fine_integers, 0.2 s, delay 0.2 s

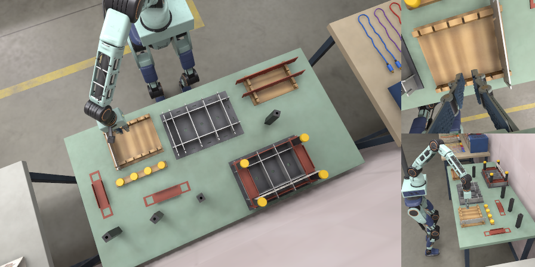R 455 -330 955, 0 1 -100, 1 -100 -1, 18. Base. Camera 824 -124 2031, -20 10 -98, 38 92 2
45516,-33046,95535,-31338,-85,-64,1800,0,0,0

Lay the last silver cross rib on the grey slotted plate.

43933,-41823,94733,-31396,-74,-104,1800,1,0,0
